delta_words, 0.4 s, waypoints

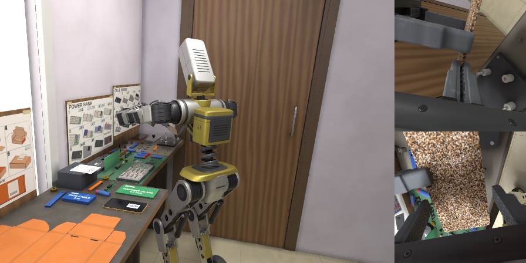R -132 376 1645, -51 86 -7, 85 52 11, 88. L -175 364 1683, 84 52 11, -52 85 -7, 3. Base. Camera 515, 2 23 97, 100 -7 0

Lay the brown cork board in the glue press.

R left 1 tipaway 0 close 18 L right 0 close 3 B500500500
